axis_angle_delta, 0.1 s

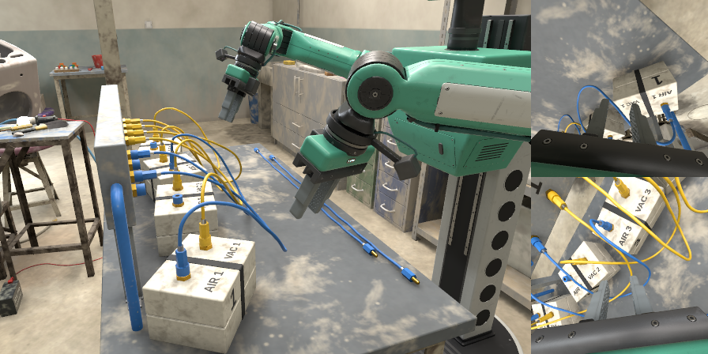R 636 -161 1042, 45 7 -89, -59 -72 -36, 30. L 645 334 1006, 27 -33 -91, 91 39 13, 31. Base. Camera 892 829 1270, -32 -88 -36, -94 35 -1

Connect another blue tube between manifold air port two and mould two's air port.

right position: -3.4 -4.1 -1.1; rotation: -0.44 0.24 -0.86 7.6
left position: -3.7 -0.5 -1.0; rotation: 0.80 0.37 -0.47 6.4
base: 0.0 0.0 0.0
